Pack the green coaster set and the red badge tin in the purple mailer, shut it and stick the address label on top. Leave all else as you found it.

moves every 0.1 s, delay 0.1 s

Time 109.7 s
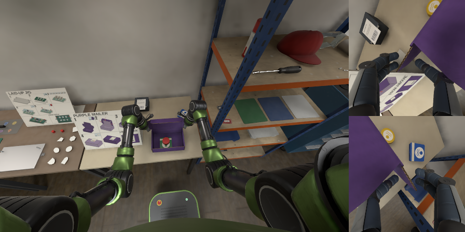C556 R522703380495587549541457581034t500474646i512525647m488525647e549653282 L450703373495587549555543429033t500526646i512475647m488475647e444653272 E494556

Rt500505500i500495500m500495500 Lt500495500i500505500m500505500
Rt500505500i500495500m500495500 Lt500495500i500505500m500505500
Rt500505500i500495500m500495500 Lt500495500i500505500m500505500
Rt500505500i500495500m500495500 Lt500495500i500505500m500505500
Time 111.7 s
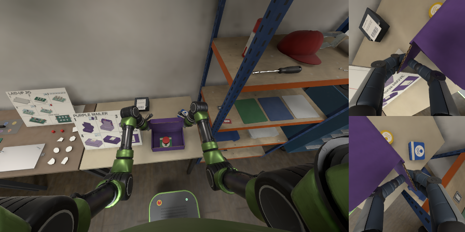C556 R522703379496587550553460575001t500489644i512503645m488511646e549654280 L450703372495587550566540436001t500509644i512496645m488487647e444653269 E494556

R496502479509536525500 L507501480513464477500
R494502477511537528500 L510502479515463475500
R491503477512537529500 L512503479517463473500
R489504478513536531500 L515504481518463471500
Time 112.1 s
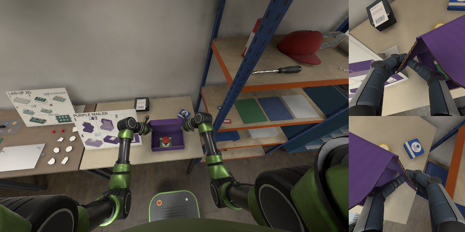C556 R521704373494581559585473546000t500490644i512503645m488511646e552657266 L452704367495581559592527471000t500508644i512496645m488487647e444657255 E494556

R486505480513535533500t500507498i500494497 L517505483519464470500
R485505482513533534500 L518505485519467470500t500492497i500507497m500512495
R485505485513530533500i500492496m500490496 L518505488518470470500
R487506487512525529500 L515505489516475474500
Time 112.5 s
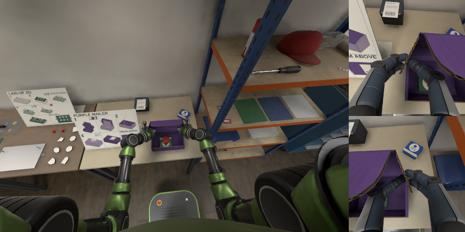C556 R517705369492570571600502509000t500490644i512504645m488509646e555658248 L458705363494570571599499510000t500507643i512495645m488488646e445658237 E494556

R489507488511519523500 L512506491514481479500
R492509488511513516500 L508508490514487486500i500508496m500509497
R495512485514507510500m500493498 L506512487516493492500
R499516483517503505500 L503516484518497498500
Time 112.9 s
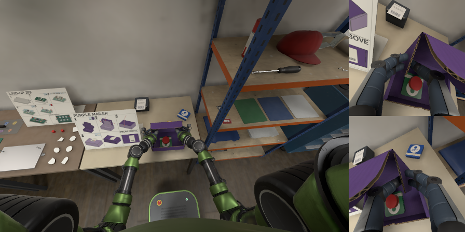C556 R513707365492559580596526490000t500490644i512504645m488508645e558657240 L462707361493559580593474527000t500508644i512495645m488489645e444657228 E494556

R501519481520500501500 L501519482520500502500
R503521482523498498500 L500520482522501505500
R503523483526498496500 L500522482525502507500
R503524485528498496500 L499523484527501509500m500507498
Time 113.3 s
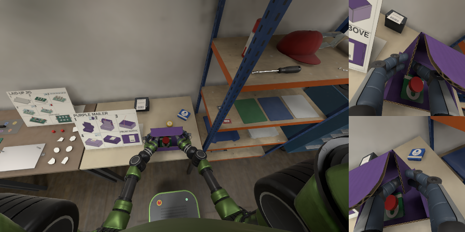C556 R513712360491542590596529496000t500490644i512503645m488507645e560656236 L463713356493542590593471521000t500508644i512495645m488490645e443656225 E494556

R503523488527499495500i500491496m500495498 L498522487526501510500
R504521491524499495500 L497520490523500510500
R503517494519499494500 L497516493518500509500
R502512495514499494500 L498511495513500508500
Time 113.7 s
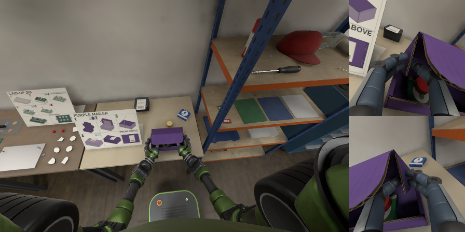C556 R514719357490517598597524505000t500490644i512503645m488507645e559657241 L462719352491517598596476513000t500508644i512495645m488490646e443657230 E494556

R501507497509500496500 L499506497508500506500
hold
hold
Li500509496m500506498
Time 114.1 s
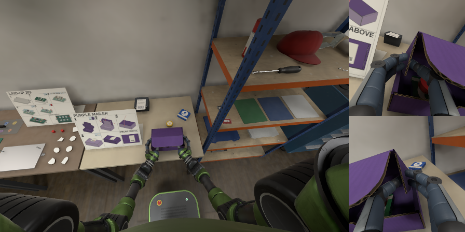C556 R515721356491508599598519507000t500490644i512503645m488507645e557658246 L462722351490507599598481511000t500508644i512494645m488490646e444658235 E494556

Ri500491495
hold
Rt500505498i500494497m500497499
Rt500501500i500499500m500499500
Rt500499500i500501500m500501500
Rt500498500i500502500m500502500
Rt500496500i500503500m500503500
Rt500494500i500507500m500505500
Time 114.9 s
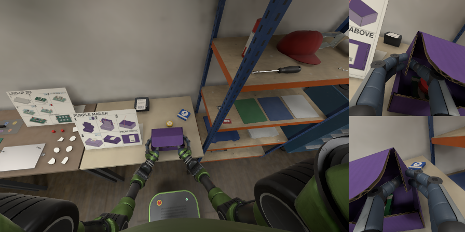C556 R515722356491507599598519507002t500488645i512505646m488510646e557658246 L462721351491507599598481511000t500508644i512494645m488490646e444658235 E494556

Rt500486500i500520500m500516500 Li500510495
Rt500486501i500522501m500520500
Ri500516501m500514500
Ri500507500m500506500
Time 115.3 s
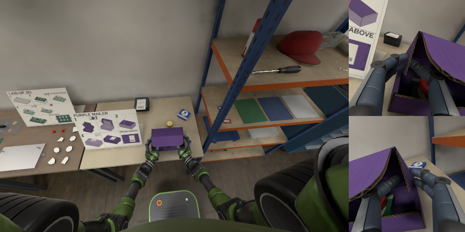C556 R515721356491507599598519507029t500476645i512521646m488523646e557658246 L462721351491507599598481511000t500508644i512495645m488490646e444658235 E494556

Rt500498500i500502500
Rm500499500
R500499497
R501497490
R503496479
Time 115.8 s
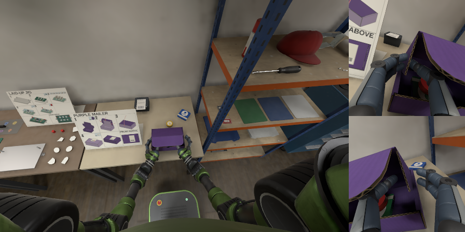C556 R515721356491507599598519508040t500471646i512528646m488528646e557658246 L462721351491507599598481511000t500508644i512495645m488490646e444658235 E494556

R507496464
R512496450
R519496439
R524491438500499499500
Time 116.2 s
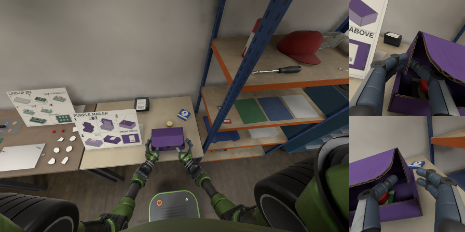C556 R516720347491508599598519507040t500471646i512528646m488528646e560656238 L462721351491507599598481511000t500508644i512495645m488490646e444658235 E494556

R524478452498499499500
R520462472495498497500
R513446498491497496500
R505439519487496493500
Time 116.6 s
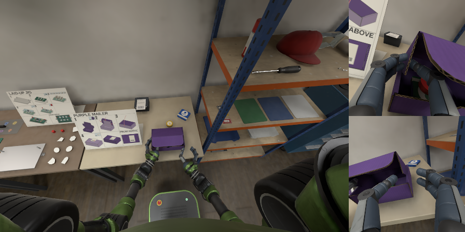C556 R523715332490510599598519508040t500471646i512528646m488528646e566651221 L462721351491507599598481511000t500508644i512495645m488490646e444658235 E494556

R494446541484495491500
R484460556481495489500
R474479566478495488500
R467495570475495487500
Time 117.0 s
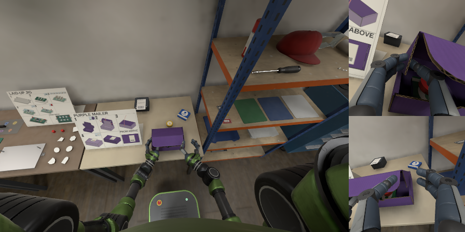C555 R521698343485529595599511513040t500471646i512528646m488528646e562650218 L462721351491507599598481511000t500508644i512495645m488490646e444658236 E494556

R462510570473495486500
R459520568471495485500
R457528565471495485500
R456534561472495486500
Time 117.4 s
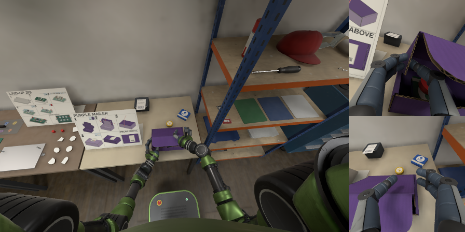C556 R510701361485551584599502517040t500471646i512528646m488528646e559656236 L462721351490507599598481511000t500508644i512495645m488490646e444658235 E494556

R457538556475496488500 Li500510495m500505499
R459541549479496490500
R466540538484497492500
R474538526488498494500
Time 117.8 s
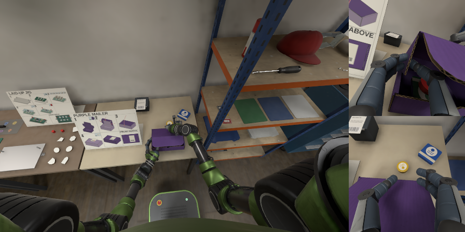C556 R495714381490576565597493523040t500471646i512528646m488528646e547656272 L462721351491507599598481511000t500508644i512495645m488490646e444658235 E494556

R485533512
R493527501
R498521494499499500500
R500515492
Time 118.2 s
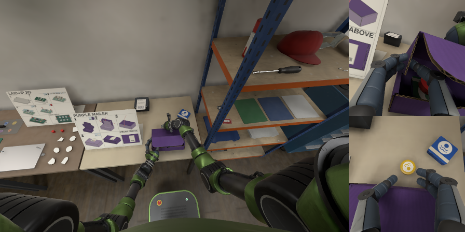C556 R490724385493581558597491524040t500471646i512528646m488528646e543653280 L462721350491507599598481511000t500508644i512495645m488490646e444658234 E494556

hold
hold
hold
hold
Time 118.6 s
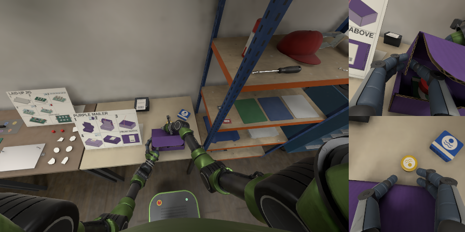C556 R490728384492581558596491525040t500471646i512528646m488528646e543653280 L462721351491507599598481511000t500508644i512495645m488489646e444658235 E494556

Lm500505498
Lt500496498i500505498m500502499
Lt500501500i500499500m500499500
Lt500502500i500498500m500498500
Lt500503500i500497500m500497500
Lt500503500i500496500m500496500
Lt500509500i500489500m500492500
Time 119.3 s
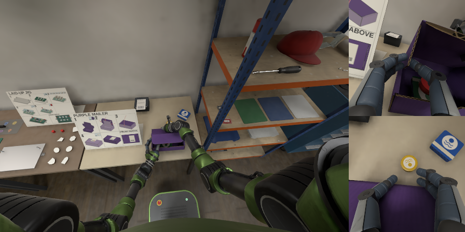C556 R490728383492581558596491525040t500471646i512528646m488528646e543653280 L462722350491507599598481511004t500511644i512492645m488487646e444658235 E494556

Lt500509501i500489501m500494500
hold
hold
hold
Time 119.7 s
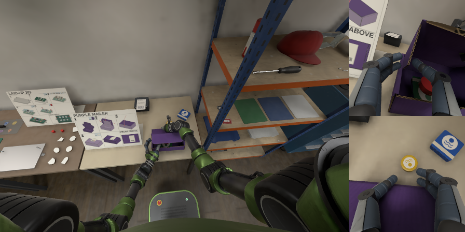C556 R490728383492581558596491525040t500471646i512528646m488528646e543653280 L462721350491507599598481511022t500520645i512482646m488481646e444658235 E494556

L501498494t500501500
L501497487i500499500
L501496472
L499495457
L494495443
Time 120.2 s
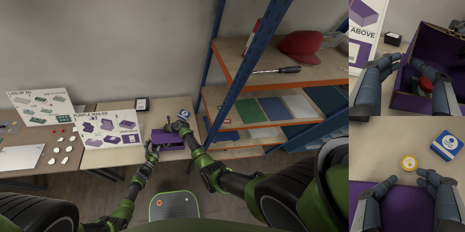C556 R490728383492581558596491525040t500471646i512528646m488528646e543653280 L462721347491507599598481511023t500521645i512481646m488481646e443657231 E494556

L489495433
L492488440499504503500
L503478457497509507500
L516469478495516513500
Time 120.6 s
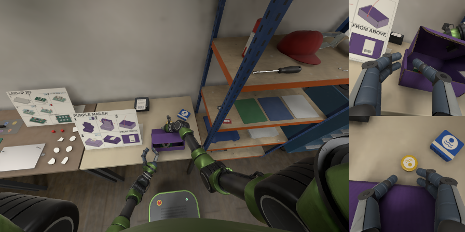C556 R490728383492581558596491525040t500471646i512528646m488528646e543653280 L460719330491508599598481510023t500521645i512480646m488481646e442654215 E494556

L526466493493522519500
L532465502491527524500
L535466507489531528500
L536467510487534531500
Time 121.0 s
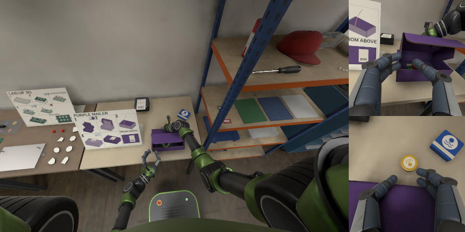C556 R490728384492581558596491525040t500471646i512528646m488528646e543653280 L467710325510514599600497491023t500521645i512480646m488481646e445650203 E494556

Rt500499499 L536470512485536534500
L537472515485536535500
Rt500499500 L540475521485536535500
L542478525486533532500
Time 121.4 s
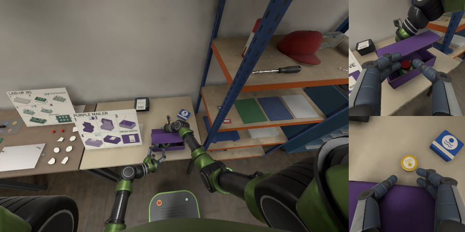C556 R490728384492581558596491525040t500471645i512528646m488528646e543653280 L480700329537534586585524454023t500521645i512480646m488481646e445651206 E494556

L539487529488527527500
L532495527491520520500
Rt500501500 L521500519495512512500
hold
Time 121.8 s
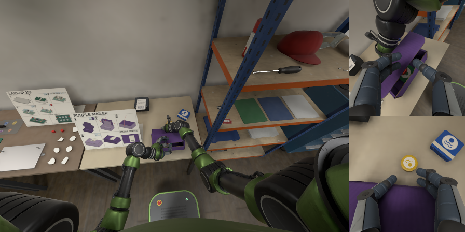C556 R490728383492581558596491525041t500470645i512528646m488528646e543653280 L492696336547558567556538427023t500521645i512480646m488480646e442657226 E494556

hold
hold
L501499499
hold
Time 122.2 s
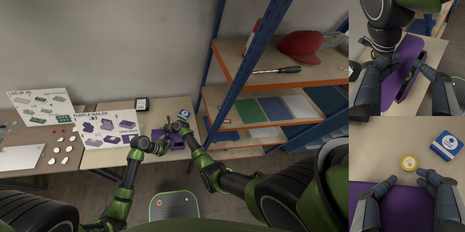C556 R490728383492581558596491525040t500471645i512528646m488528646e543653280 L495696339548562563551539423023t500521645i512480646m488480646e443657232 E494556

L501502500
R500500499500499500500 L501511500
L501520499501499500500
L501525498503499497500
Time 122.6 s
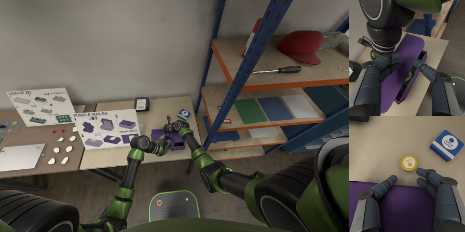C556 R490728383492581558596491525040t500471645i512528646m488528646e543653280 L495697339548561563550539423023t500521645i512480646m488480646e443657232 E494556

R500499498501499500500 L501525498507499495500
R500499498502499500500t500501500 L500525498510499492500
R500499498503499500500t500500501 L500525499512499491500
R500499498505500500500t500500501 L499524500512499491500
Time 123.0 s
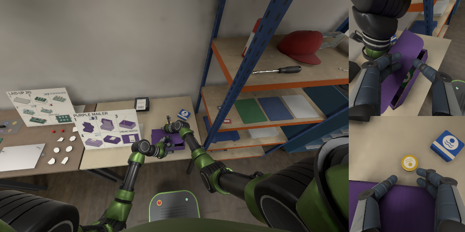C556 R490728383492581558596491526040t500471645i512528646m488528646e543653280 L495704339550556566553541426024t500521645i512480646m488480646e443657230 E494556

R500499499506500501500 L499523502512500491500m500499501
R500500498508500501500 L499523502512500492500
R501500498509500501500 L499522502511500492500
R501500497511500501500 L499521501510500493500
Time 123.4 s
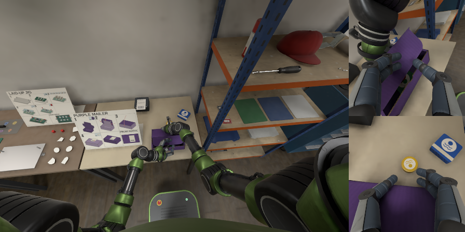C556 R490728384491577563596490526040t500471646i512528646m488528646e544654278 L495711339554542573557545431023t500521645i512480646m488482646e443657229 E494556

R501500496512500501500t500500499 L500520500509500493500m500497501
R501500496514500501500 L500519499507500494500m500496502
R501500496514499501500 L500518499506499495500m500495502
R501500496515499501500 L500517498505500497500
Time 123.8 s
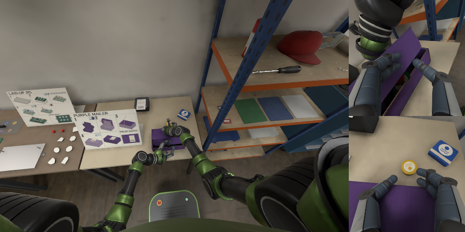C556 R490727383490569572596489524040t500471646i512528646m488528646e545655274 L495717339557530576561548436023t500521645i512480646m488482646e443657230 E494556

R501501495515499501500 L501516497504500498500m500495501
R501501495514499501500 L501514497m500495501
R501501495514499501500 L501512496501500499500
R501501495513499502500 L501509496m500494502
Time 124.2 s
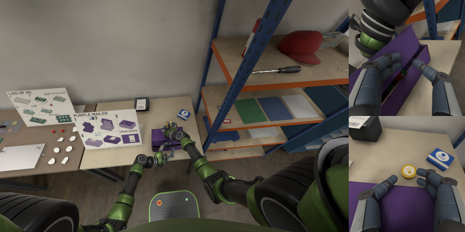C556 R490727383489557581596487523040t500471645i512528646m488528646e546656271 L495722338558525578562549439023t500521645i512480646m488482646e443657231 E494556

R502501494513499502500 L501507494
R503501493513499502500t500499500 L502504489
R504501491515499502500 L501501481m500493502
R507501488517498503500 L496498469
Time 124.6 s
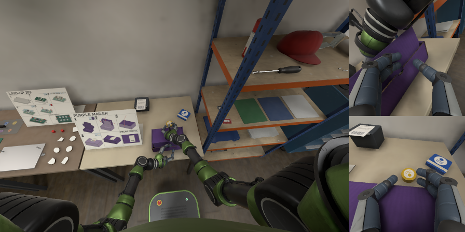C556 R490727382487546588597486521040t500471645i512528646m488528646e547656269 L495725336558524578562549439023t500521645i512480646m488481647e443657231 E494556

R509500486519497503500 L490497458m500498500
R511500485520497503500 L483495455m500503498
R511500486521498503500 L480493458m500504498
R510500488520499503500 L480492465m500503499
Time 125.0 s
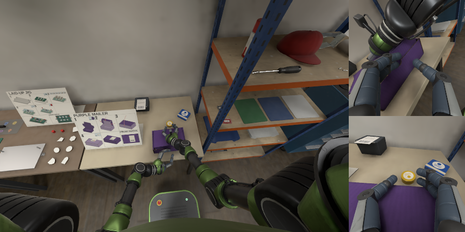C556 R492726379484530594597486521040t500471645i512528646m488528646e548657267 L493725326558525578562548439025t500521645i512480646m488476648e443656221 E494556

R509500490518500502500 L484493473m500502500
R508500492515500501500 L488494481
R506500495512501501500 L493496488
R504500496 L496497494
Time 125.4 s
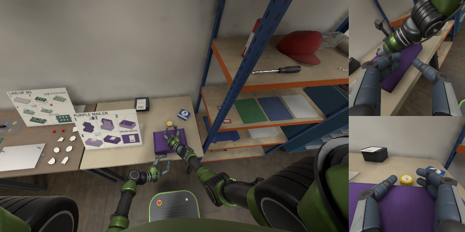C556 R494726376482513598597485519041t500471645i512528646m488528646e547656270 L487723317558525578562548439024t500521645i512480646m488479647e445653212 E494556

R503500497505500500500
hold
Rt500500501
Rt500501501
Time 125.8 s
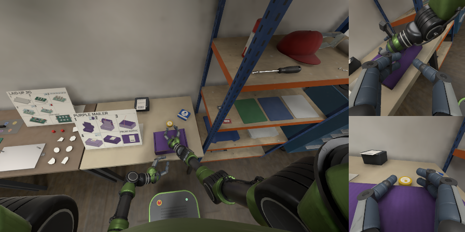C556 R495726376483508598597484518041t500470646i512528646m488528646e546656271 L486722315558524578562548439024t500521645i512480646m488480647e446653211 E494556

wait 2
R501500498501499500500t500503499 L500497500499499499500m500501500
R499496500497499500500t500506499i500496500m500496500 L494486504491497496500t500498499i500501500m500502499
R498490503491499499500 L488472509482493492500t500494498i500504499m500505498
R498481504486499498500i500496500m500496500 L484463512471491489500t500498500i500501500m500502500
R500473506484501498500t500501500i500499500m500499500 L483460513464489487500t500495499i500504499m500504499
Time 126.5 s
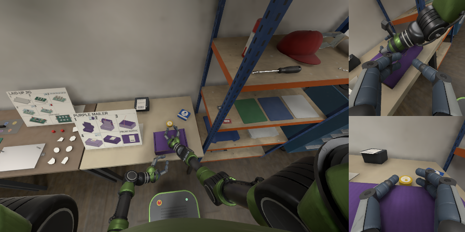C556 R494726376483511598597485519033t500475645i512526646m488526646e547656269 L485719316557528578566542437020t500519644i512481646m488482646e447652210 E494556

R499468505488500494500t500505498i500497499m500497499 L482460513459488486500t500503501i500499501m500498501
R493464504496496488500t500502500i500499500m500499500 L482461513455487485500t500503501
R484463504505489480500t500506498i500496499m500496499 L482461512452485484500
R475464504511482472500t500509497i500492498m500492498 L481462511451483484500
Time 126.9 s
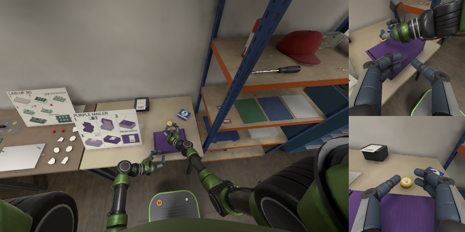C556 R493718378482526595596482523027t500479644i512523646m488523646e551658261 L479708321553550569577505437019t500518645i512482646m488482646e450653213 E494556

R470468504515477466500t500500501i500500501m500500501 L480462509452480483500i500499500
R469472503516475462500t500494502m500502501 L479462507454477482500
R470474503517475461500 L477461504455474481500
R471476503517474461500 L474459501456473480500
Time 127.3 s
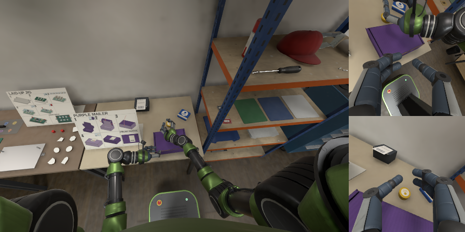C556 R484707379469521593578450537023t500481645i512521646m488521646e551658261 L473696324552571548585464461021t500520645i512481647m488481646e450655220 E494556

R472476503517474461500 L470456497459474481500
R471477504517474461500 L466454493462478482500
R468475505517474461500 L471461492471484486500
R466474505517474461500 L481475494
